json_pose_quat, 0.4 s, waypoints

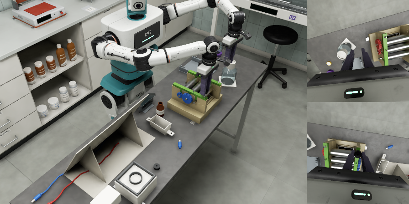R 554 -34 186, 1 0 -100, 6 -100 0, 28. L 520 240 201, 0 0 -100, -5 -100 0, 30. Base. Camera 1111 -1055 1122, -49 56 -66, 75 66 0
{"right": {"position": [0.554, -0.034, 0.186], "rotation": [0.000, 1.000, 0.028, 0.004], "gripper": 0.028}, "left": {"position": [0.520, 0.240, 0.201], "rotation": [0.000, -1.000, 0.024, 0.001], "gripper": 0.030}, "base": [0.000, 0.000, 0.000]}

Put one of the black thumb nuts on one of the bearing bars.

{"right": {"position": [0.555, -0.035, 0.178], "rotation": [0.000, 1.000, 0.028, -0.002], "gripper": 0.000}, "left": {"position": [0.519, 0.240, 0.201]}}
